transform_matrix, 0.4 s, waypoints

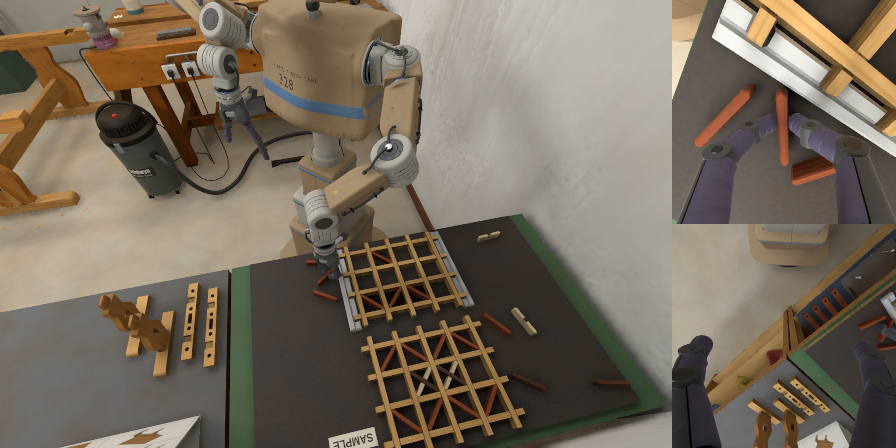R 345 -24 338, 0 0 -100, 0 100 0, 126, tips 0 -74 146, 0 74 147. L 430 300 42, 0 0 -100, 16 99 0, 7, tips 0 11 147, 0 -12 147. Base. Camera 777 600 881, -49 -37 -79, -56 83 -4
right matrix: -1.000 0.000 -0.001 0.345 0.000 1.000 -0.002 -0.024 0.001 -0.002 -1.000 0.338; gripper: 0.126; thumb: 0.000 -0.074 0.146; index: 0.000 0.074 0.147
left matrix: -0.988 0.156 -0.003 0.430 0.156 0.988 0.004 0.300 0.003 0.004 -1.000 0.042; gripper: 0.007; thumb: 0.000 0.011 0.147; index: 0.000 -0.012 0.147
base: 0.000 0.000 0.000

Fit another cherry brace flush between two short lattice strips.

right matrix: -1.000 0.000 -0.003 0.345 0.000 1.000 -0.001 -0.024 0.003 -0.001 -1.000 0.338
left matrix: -0.988 0.156 -0.003 0.430 0.156 0.988 0.004 0.300 0.003 0.003 -1.000 0.057; gripper: 0.000; thumb: 0.000 -0.018 0.128; index: 0.000 0.029 0.118
